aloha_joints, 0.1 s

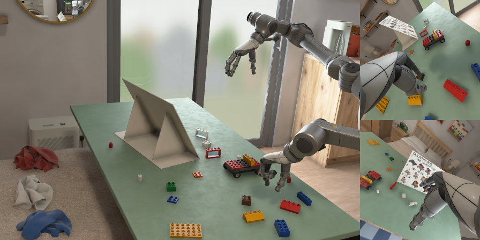R joints 66 108 -49 105 -80 68 -159, 495 -442 334, 0 0 -100, 100 0 0, 104, tips 9 -10 133, 25 112 135, 7 113 135, -11 113 131. L joints 73 52 -70 97 97 -50 -17, 665 102 96, 1 -1 -100, -31 95 -2, 13, tips 15 -30 134, 16 -72 135, 7 -47 80, -11 -44 71. Torso joints 642. Base. Camera 1433 1097 749, -37 -86 -34, -93 37 6
[1.269, 0.906, -1.218, 1.690, 1.686, -0.880, -0.302, 0.13, 0.015, -0.030, 0.134, 0.016, -0.072, 0.135, 0.007, -0.047, 0.080, -0.011, -0.044, 0.071, 1.154, 1.883, -0.851, 1.840, -1.405, 1.180, -2.776, 1.00, 0.009, -0.010, 0.133, 0.025, 0.112, 0.135, 0.007, 0.113, 0.135, -0.011, 0.113, 0.131, 0.642, 0.000, 0.000, 0.000]

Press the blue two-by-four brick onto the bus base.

[1.247, 0.896, -1.148, 1.537, 1.879, -1.026, -0.659, 0.13, 0.015, -0.029, 0.135, 0.016, -0.072, 0.135, 0.006, -0.047, 0.079, -0.011, -0.044, 0.071, 1.154, 1.882, -0.851, 1.839, -1.405, 1.180, -2.776, 1.00, 0.009, -0.010, 0.133, 0.025, 0.112, 0.135, 0.007, 0.113, 0.135, -0.011, 0.113, 0.131, 0.642, 0.000, 0.000, 0.000]
